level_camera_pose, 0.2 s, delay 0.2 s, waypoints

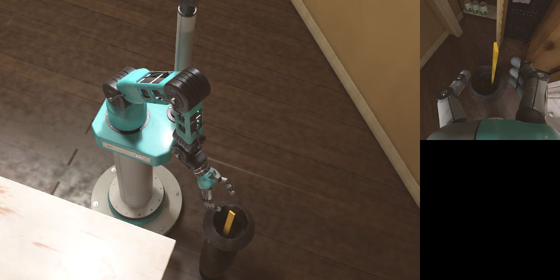R 199 1501 622, 60 58 -55, -69 1 -73, 67, tips 0 -42 122, 19 40 123, 0 40 123, -19 40 123. Camera 2420, 9 87 49, 99 -10 0
R550875405560558445431501427067t500500500i500500500m500500500r500500500

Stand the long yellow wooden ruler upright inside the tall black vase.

R545864409553569451431501427067i500499500
